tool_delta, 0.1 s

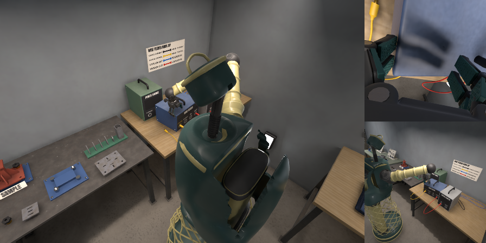R -39 912 1232, 17 93 31, 61 -35 71, 94. Base. Camera 1124, 1 64 77, 100 -1 0

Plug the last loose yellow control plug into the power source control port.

R503501502497500499496
